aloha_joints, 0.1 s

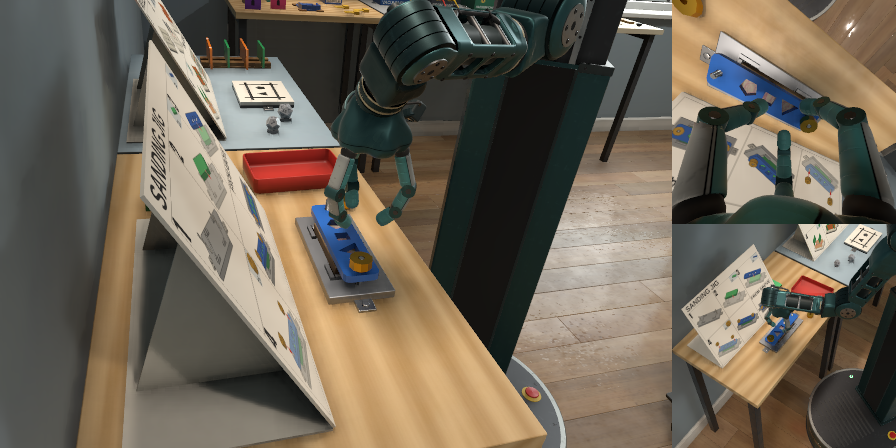R joints 33 13 82 -39 -111 -72, 335 -246 90, 0 -2 -100, 87 50 0, 44, tips 0 -30 153, 26 15 153, -26 15 152. Torso joints 838. Base. Camera 949 -176 432, -85 -14 -51, -21 97 9
[0.581, 0.233, 1.439, -0.673, -1.934, -1.263, 0.30, 0.000, -0.030, 0.153, 0.026, 0.015, 0.153, -0.026, 0.015, 0.152, 0.838, 0.000, 0.000, 0.000]

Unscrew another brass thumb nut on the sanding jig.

[0.518, 0.359, 1.228, -0.596, -1.967, -1.076, 0.30, 0.000, -0.030, 0.153, 0.026, 0.015, 0.153, -0.026, 0.015, 0.153, 0.838, 0.000, 0.000, 0.000]
